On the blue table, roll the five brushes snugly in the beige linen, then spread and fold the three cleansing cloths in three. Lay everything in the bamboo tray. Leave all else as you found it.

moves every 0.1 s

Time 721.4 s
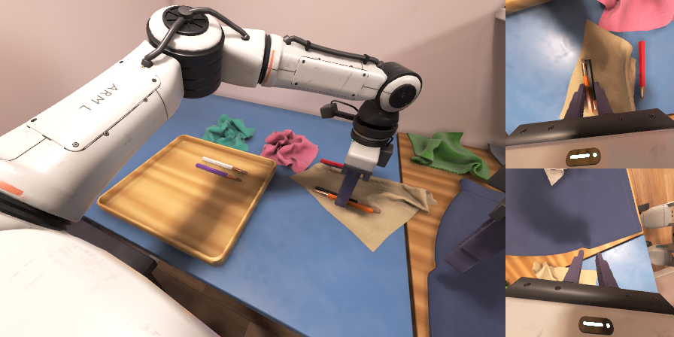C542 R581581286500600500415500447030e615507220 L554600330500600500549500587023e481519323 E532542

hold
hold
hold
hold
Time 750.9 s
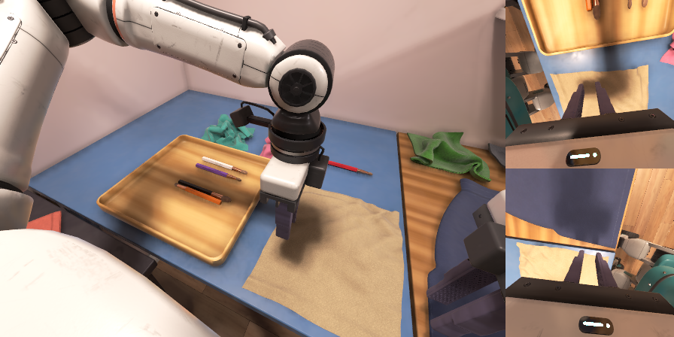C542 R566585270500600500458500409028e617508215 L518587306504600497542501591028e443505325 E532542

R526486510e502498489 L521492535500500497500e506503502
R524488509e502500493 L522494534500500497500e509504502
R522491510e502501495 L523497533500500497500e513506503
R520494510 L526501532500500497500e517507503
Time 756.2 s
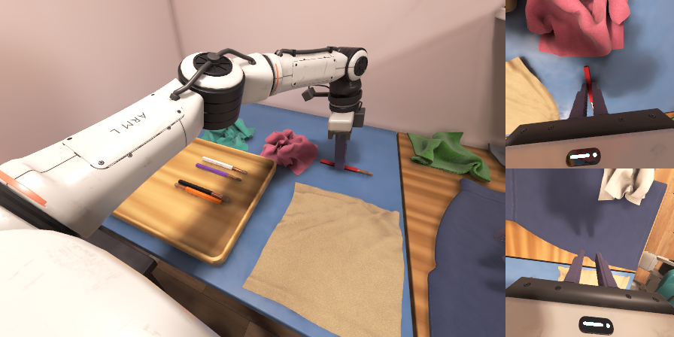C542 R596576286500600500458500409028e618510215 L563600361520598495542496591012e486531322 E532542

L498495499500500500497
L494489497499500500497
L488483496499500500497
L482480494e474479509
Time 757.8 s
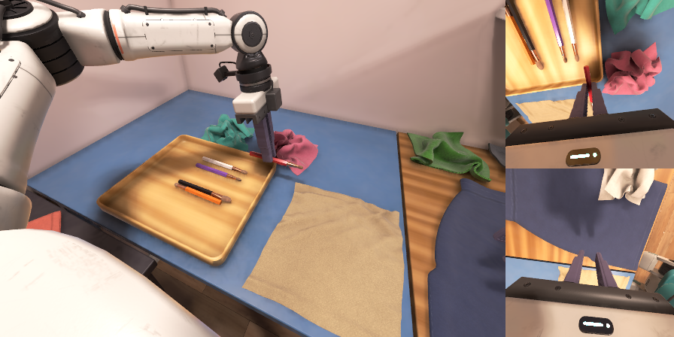C542 R596576286500600500458500409028e618510215 L509585351520598493542498591011e426518327 E532542

L458502495e463505488
L458502495
L459502496499500501500
L459503496
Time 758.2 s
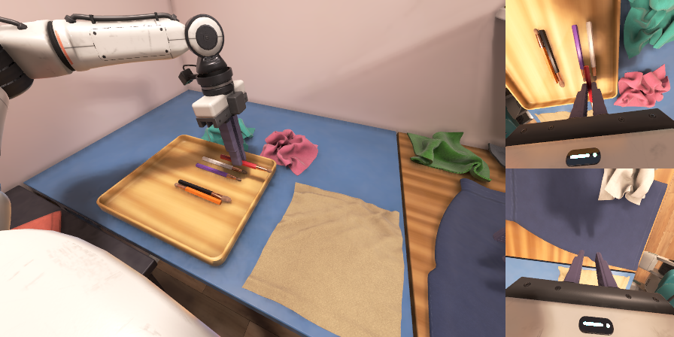C542 R596576286500600500458500409028e618510215 L490586349519598493542499591011e410522321 E532542

L460505496
L463507497
L470512498499500501500
L478517499
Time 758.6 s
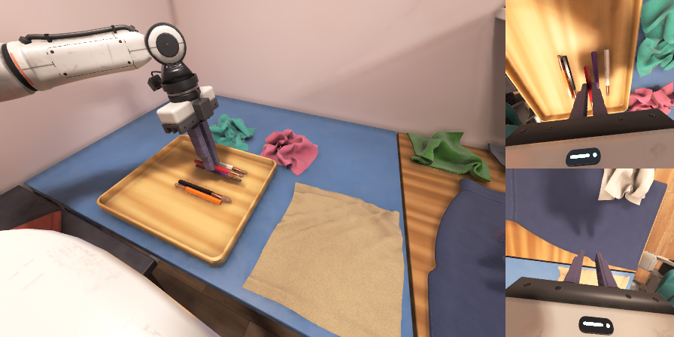C542 R596576286500600500458500409028e618510215 L475589347519598492542499591011e397528314 E532542

L487519499
L493517500
L497513500
L499508500
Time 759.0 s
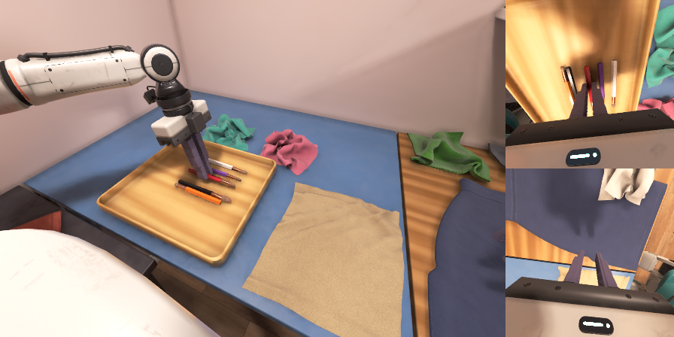C542 R596576286500600500458500409028e618510215 L470597347519598491542500591011e395532312 E532542

L500504500
hold
hold
L500500500500500500508
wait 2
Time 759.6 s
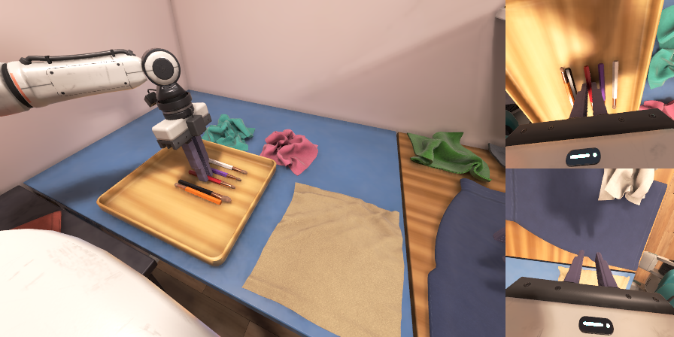C542 R596576286500600500458500409028e618510215 L470598347519598491542500591011e395532312 E532542

hold
hold
hold
hold
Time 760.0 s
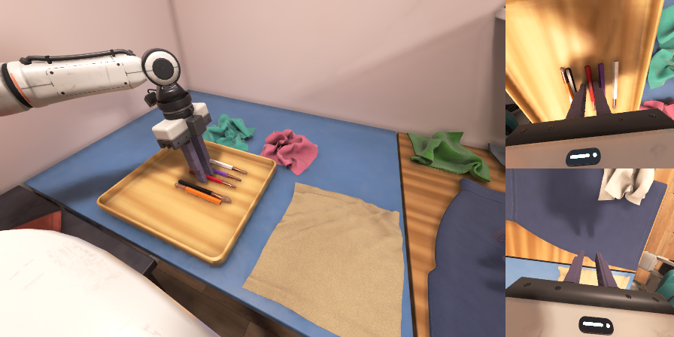C542 R596576286500600500458500409028e618510215 L470598347518598491542500591019e395532312 E532542

L501496501
L501491502501500502514
L502487504502500504500
L503487506503500506540e512486508
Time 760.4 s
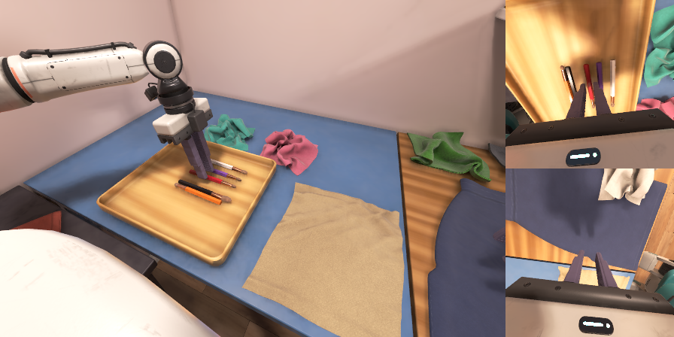C542 R596576286500600500458500409028e618510215 L471594348516599493542500591019e396530313 E532542

L505490509504500508540
L506493510504500509540
L506499509503500507540
L504504508502500505529
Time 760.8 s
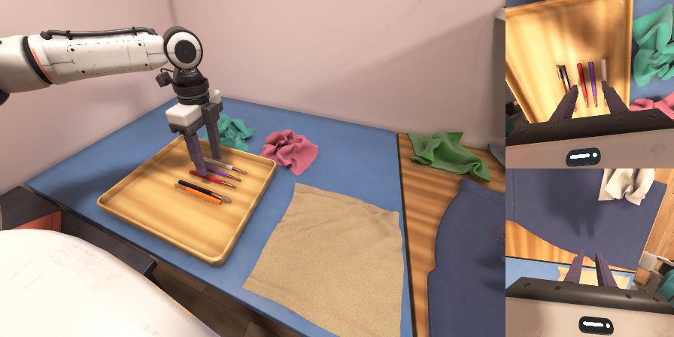C542 R596577286500600500458500409028e618510215 L473592352504600498542500591059e404524318 E532542

L503508505502500504500
L502510503
L501511501
L500511501
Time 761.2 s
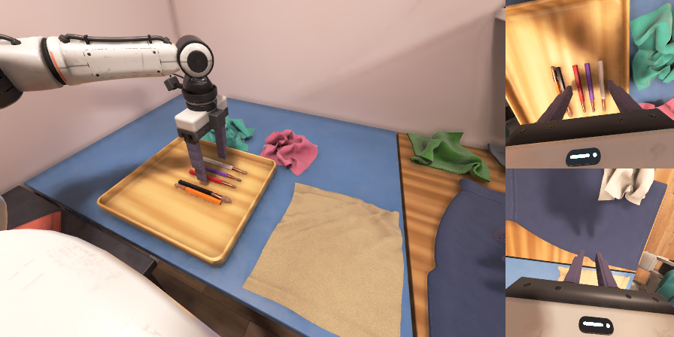C542 R596577286500600500458500409028e618510215 L474596353500600500542500591087e407524320 E532542

L500510500500500500500
L500507500
L500503500
hold
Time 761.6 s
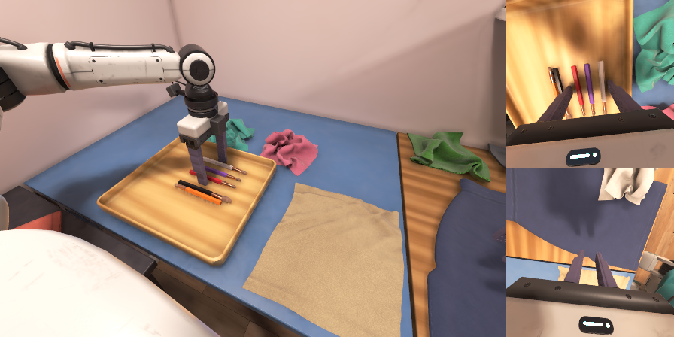C542 R596577286500600500458500409028e618510215 L474599353500600500542500591087e407525320 E532542

hold
L500500500500500500497
hold
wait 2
L500500500500500500497
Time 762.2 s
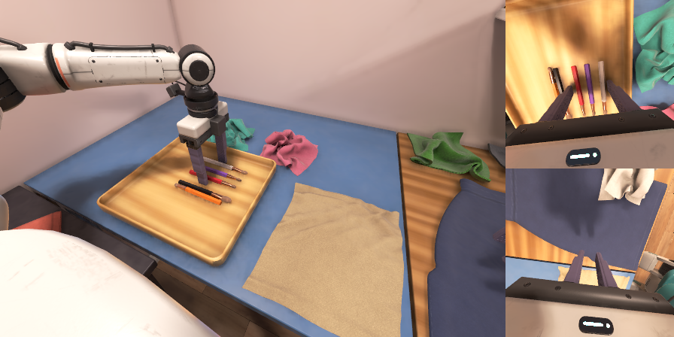C542 R596577286500600500458500409028e618510215 L474599353500600500542500591084e407525320 E532542

hold
L500500500500500500497
hold
L500500500500500500497
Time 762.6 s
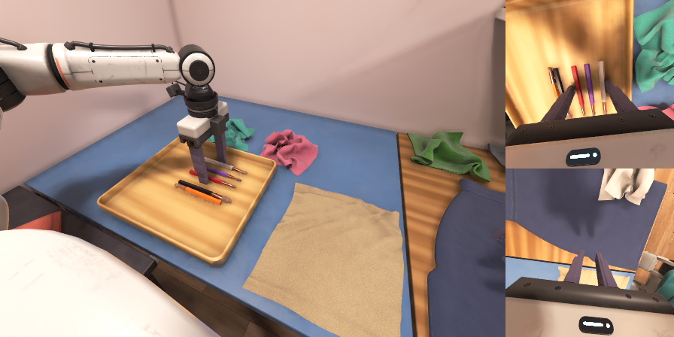C542 R596577286500600500458500409028e618510215 L474599353500600500542500591078e407525320 E532542

hold
L500500500500500500497
hold
L500500500500500500497
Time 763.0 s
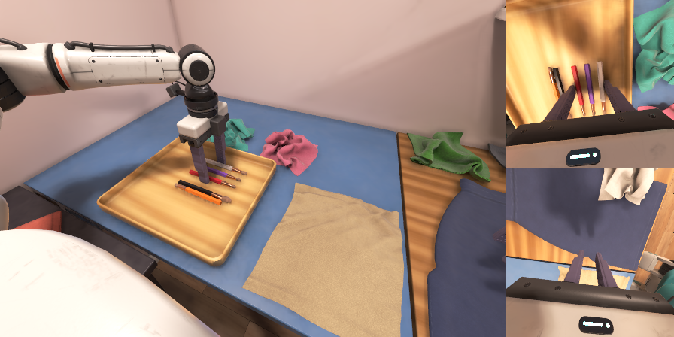C542 R596577286500600500458500409028e618510215 L474599353500600500542500591072e407525320 E532542

hold
L500500500500500500497
hold
L500500500500500500497
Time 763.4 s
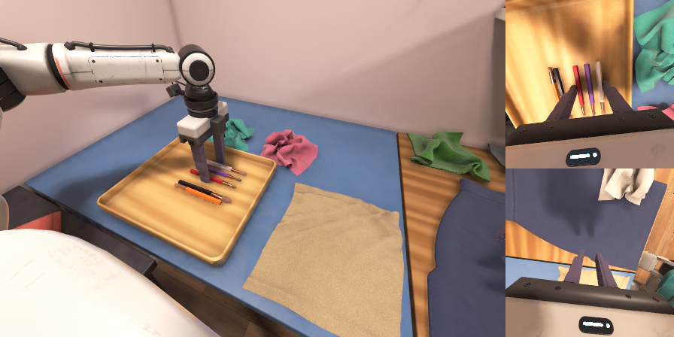C542 R596577286500600500458500409028e618510215 L474599353500600500542500591066e407525320 E532542

hold
L500500500500500500497
hold
L500500500500500500497
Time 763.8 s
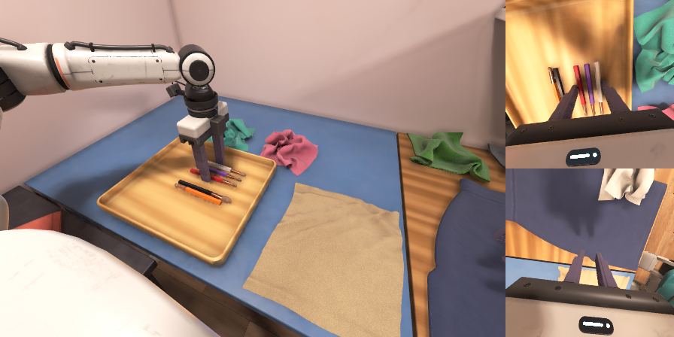C542 R596577286500600500458500409028e618510215 L474599353500600500542500591060e407525320 E532542

hold
L500500500500500500497
hold
L500500500500500500497
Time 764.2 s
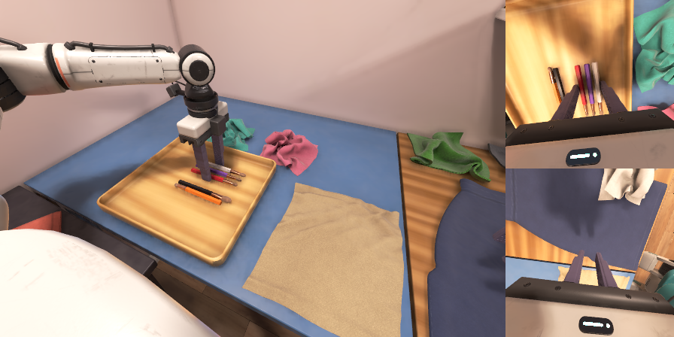C542 R596577286500600500458500409028e618510215 L474599353500600500542500591054e407525320 E532542

hold
L500500500500500500497
hold
L500500500500500500497
